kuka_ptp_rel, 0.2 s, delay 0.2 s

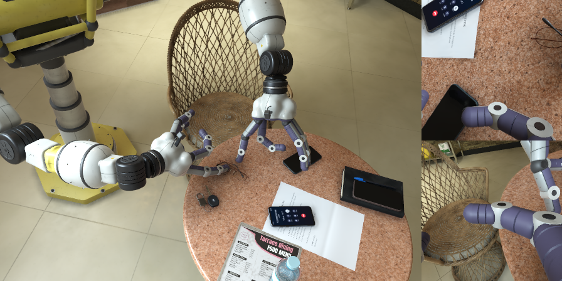R joints 55 -10 -31 56 -95 74 -145, 783 309 65, -16 94 -31, 98 11 -17, 69, tips 29 -117 234, 29 -22 204, -29 116 235, -29 -116 235. L joints -57 141 31 79 -42 30 -140, 968 472 49, 49 -27 -83, -78 -56 -28, 202, tips 29 117 234, 29 -117 235, -29 -117 235, -29 -27 191. Torso joints 437. Camera 1433 -190 1021, -51 41 -76, 57 82 5

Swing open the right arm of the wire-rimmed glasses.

R: GRIP(66.4)
R: SET_index({index_x 0.0, index_y -0.6, index_z -2.4})
L: PTP_REL {A1 -0.28, A2 0.54, A3 0.04, A4 -0.14, A5 0.04, A6 -0.28, A7 0.38}
